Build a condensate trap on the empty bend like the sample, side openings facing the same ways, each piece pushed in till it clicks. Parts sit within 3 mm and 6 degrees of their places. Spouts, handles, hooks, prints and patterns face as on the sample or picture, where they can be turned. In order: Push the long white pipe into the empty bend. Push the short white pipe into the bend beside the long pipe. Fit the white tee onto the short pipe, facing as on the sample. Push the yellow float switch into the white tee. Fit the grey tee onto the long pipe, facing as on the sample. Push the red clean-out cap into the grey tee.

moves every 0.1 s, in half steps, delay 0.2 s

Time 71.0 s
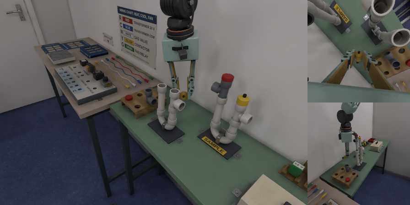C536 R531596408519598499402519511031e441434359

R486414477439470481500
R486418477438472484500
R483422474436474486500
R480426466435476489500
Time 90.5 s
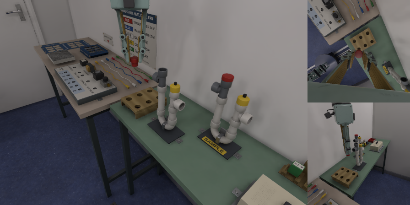C536 R485560413500600501600500497032e416401349

R575466434498510501500
R574476435498508499500
R556500448498506499500
R537520467
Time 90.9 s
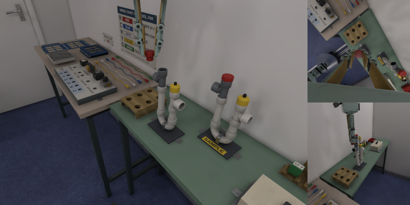C536 R501550398499600501599502489032e422400339

R519526487
R505518497
R498508501
R498504501
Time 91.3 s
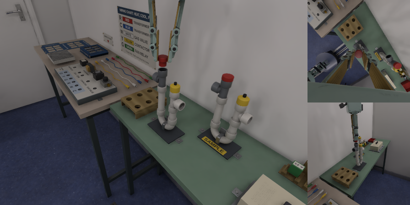C536 R508553392498600501599502487032e427403338

hold
hold
R500504500500502500500
R500510500
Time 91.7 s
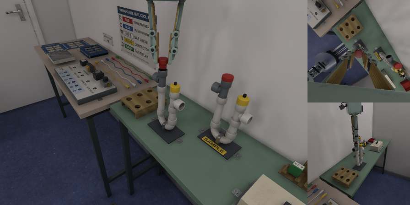C536 R508554392500600500599501487032e426403338

R500516500
R500516500
R500520500
R500522500
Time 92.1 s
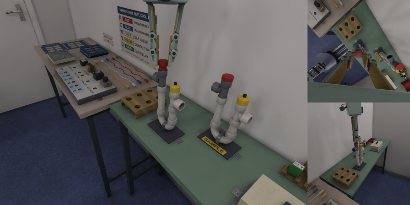C536 R508557392499600500599501487032e427404339

R500526500
R500528500
R498530501
R500538500
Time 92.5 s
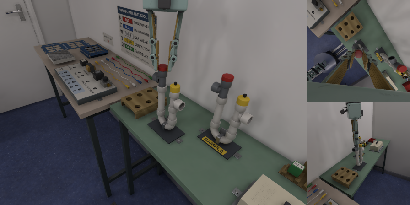C536 R508561392500600500599500486032e429406340

R500540500500500500500
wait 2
R500518500
R500500500
R500496500
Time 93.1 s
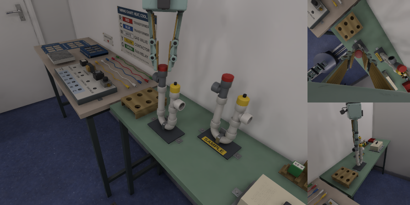C536 R508561392500600500599500486032e429406340

hold
R500496500
hold
R500496500500500500511
R500498500
R500500500
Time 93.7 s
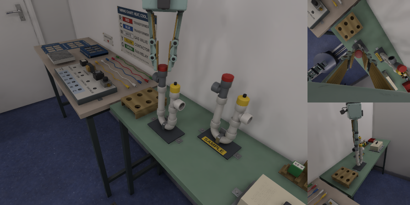C536 R508561392500600500599500486032e428406340

hold
hold
hold
hold
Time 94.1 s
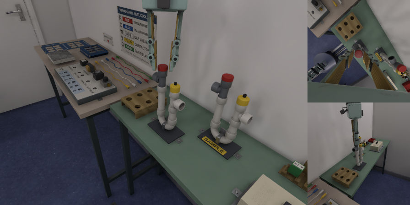C536 R508561392500600500599500486043e428406340

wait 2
R500484500
R500464500
R493440496
R485432490500500500517
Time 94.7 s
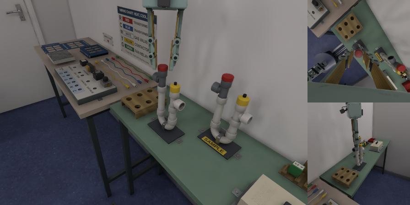C536 R508557392500600500599500486043e427404339

R468436475
R455452464
R458470466
R466482474
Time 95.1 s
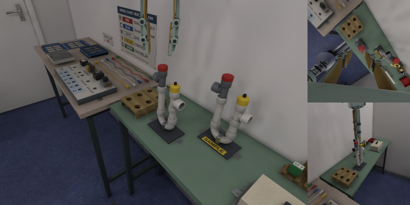C536 R501544387501600501599499486060e418394333

R479492485
R487496491
hold
hold
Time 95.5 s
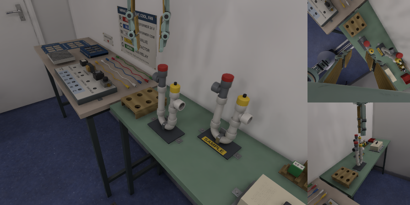C536 R496541383501600501599499486060e414389330

hold
hold
hold
hold
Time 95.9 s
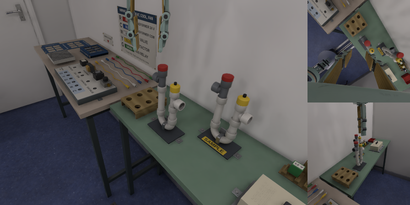C536 R496541383500600500599500486060e414389330

hold
hold
hold
hold
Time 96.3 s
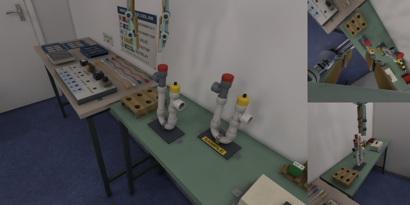C536 R496541383500600500599500486060e414389330

hold
hold
hold
hold
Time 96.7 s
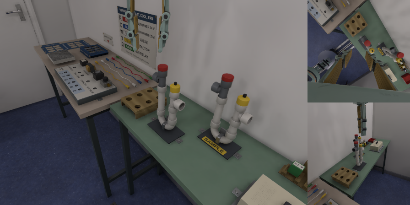C536 R496541383500600500599500486060e414389330

done
